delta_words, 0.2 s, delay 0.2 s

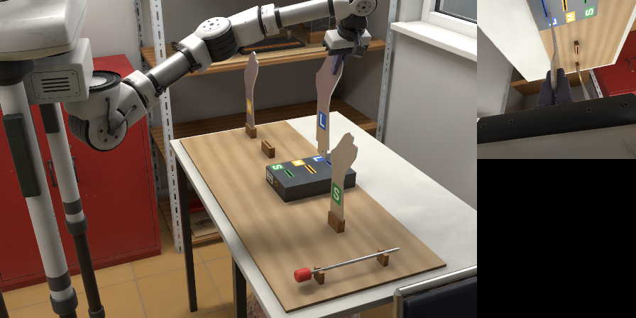R 255 458 1375, -15 91 39, -94 -1 -34, 4. Base. Camera 827, -1 47 88, 100 3 0

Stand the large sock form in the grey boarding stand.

R right 25 down 10 near 25 tipaway 1 close 4 B500500500
